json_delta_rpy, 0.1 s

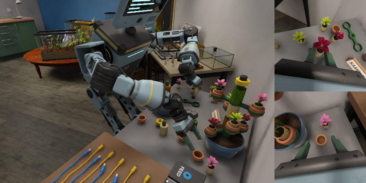R 689 -254 801, 65 -4 -76, -5 -100 1, 69. L 532 234 813, 30 56 -77, 88 -48 0, 28. Base. Camera 800 -826 1373, -52 69 -50, 81 59 -2

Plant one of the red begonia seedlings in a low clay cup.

{"left": {"position": {"x": -1.8, "y": -5.5, "z": 3.9}, "rotation": {"roll": -0.3, "pitch": 0.4, "yaw": -3.8}}}
